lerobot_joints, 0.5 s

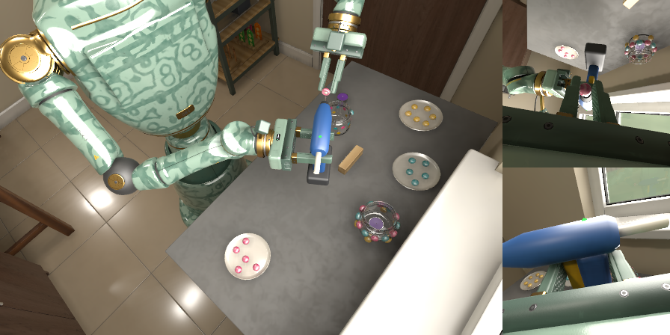R joints 52 3 -68 85 -20 -32 -103, 563 174 1035, 73 68 0, 68 -73 1, 50. L joints 29 65 -10 119 120 -87 0, 455 273 1068, 35 -61 -71, 86 51 -1, 18. Torso joints 343. Base. Camera 845 -118 1625, -50 19 -84, 57 80 -16
{"right_j1.pos": 51.5, "right_j2.pos": 2.7, "right_j3.pos": -68.4, "right_j4.pos": 85.4, "right_j5.pos": -20.2, "right_j6.pos": -32.5, "right_j7.pos": -103.4, "right_grip.pos": 46, "left_j1.pos": 29.4, "left_j2.pos": 64.8, "left_j3.pos": -9.6, "left_j4.pos": 119.0, "left_j5.pos": 120.4, "left_j6.pos": -86.6, "left_j7.pos": 0.3, "left_grip.pos": 16, "t1.pos": 342.5, "forward.pos": 0.0, "left.pos": 0.0, "turn_left.pos": 0.0}

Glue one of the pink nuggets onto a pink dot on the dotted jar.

{"right_j1.pos": 51.8, "right_j2.pos": 2.8, "right_j3.pos": -68.5, "right_j4.pos": 85.7, "right_j5.pos": -19.7, "right_j6.pos": -32.9, "right_j7.pos": -103.5, "right_grip.pos": 44, "left_j1.pos": -1.5, "left_j2.pos": 53.8, "left_j3.pos": 20.6, "left_j4.pos": 115.1, "left_j5.pos": 123.6, "left_j6.pos": -87.9, "left_j7.pos": -38.5, "left_grip.pos": 14, "t1.pos": 341.2, "forward.pos": 0.1, "left.pos": -0.2, "turn_left.pos": 0.0}
